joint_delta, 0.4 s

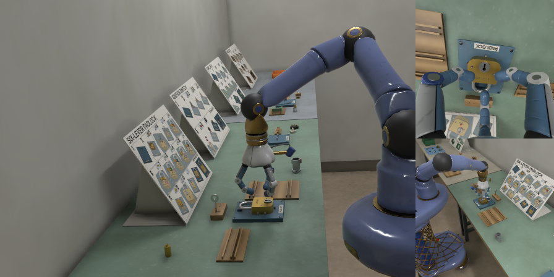R joints -77 -56 -106 117 -64 63 -43, 324 -307 63, -1 0 -100, 70 71 -1, 39, tips 0 -28 133, 24 14 133, -24 14 133. Torso joints 560. Base. Camera 707 1006 617, -18 -95 -27, -97 21 -10

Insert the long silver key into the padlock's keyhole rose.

R497499500495501502498497t500501500i499500500m501499500 B500500500
